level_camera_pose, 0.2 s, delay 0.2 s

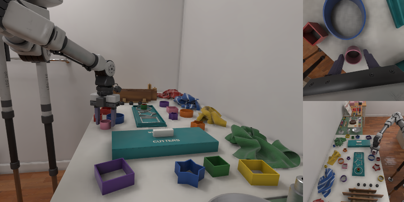R -184 247 694, 0 100 0, 97 0 -22, 58. Base. Camera 272, 1 21 98, 100 -4 0
R454562424500600500597500478058 B500500500

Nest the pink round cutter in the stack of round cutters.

R454562423500600500597500478042
